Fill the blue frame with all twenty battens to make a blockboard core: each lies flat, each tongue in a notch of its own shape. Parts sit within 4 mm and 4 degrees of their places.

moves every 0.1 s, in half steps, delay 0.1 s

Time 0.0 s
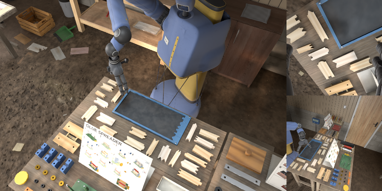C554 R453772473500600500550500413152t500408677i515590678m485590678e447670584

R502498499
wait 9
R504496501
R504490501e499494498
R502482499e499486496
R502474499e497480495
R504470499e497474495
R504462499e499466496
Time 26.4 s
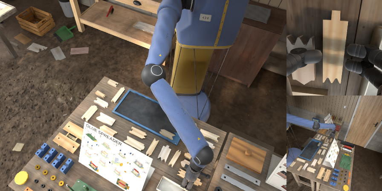C554 R558830343501600501450501413041t500468659i515531660m485531660e507708432

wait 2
Rt500506500i500495500m500495500
hold
Ri500495500m500495500
Rt500497500i500495500m500495500
Rt500499499i500499499m500499499
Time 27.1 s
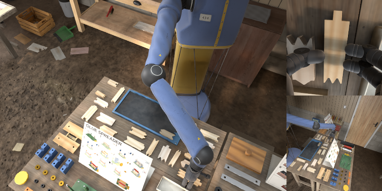C554 R558830343501600501450501413032t500472659i515527660m485527660e507708432

Rt500502498i500499499m500499499
Rt500505497i500497498m500497498
Rt500505498
Rt500506498i500494498m500494498
hold
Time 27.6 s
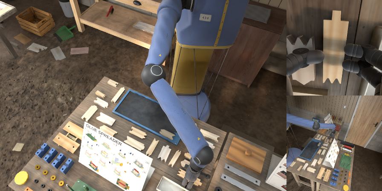C554 R558830343501600501450501413032t500471658i515525660m485525660e507708432

R501494502
R501490502
R501482502
R501474504
R500470506499496502500
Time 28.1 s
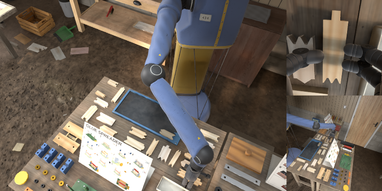C554 R558828343501600501450501413031t500471659i515525660m485525660e505706432

R497468510500492500500
R490466522500480500500e479472502
R477466539500458500500
R465470559500438500500
R453480574502424501500
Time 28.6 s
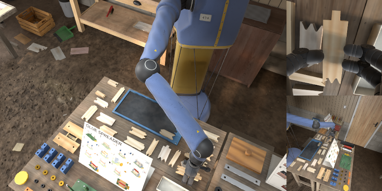C554 R554820349500600500473500404031t500471659i515525660m485525660e493697435

R448488583502412501500e421464532
R448494585502408499500e422466535
R448496585502408499500e426468536
R448498585502408501500e430470537
R448498585502408501500e436468539
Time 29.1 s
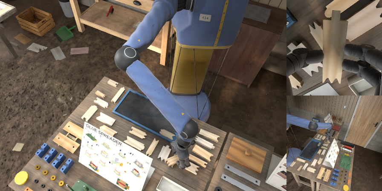C554 R541818369500600499547500411031t500471659i515525660m485525660e474688443

R447498587504410501500e440472540
R448496585502410501500e439472543
R447500587502410499500e442474544
R448496583502410499500
R448502583502410501500
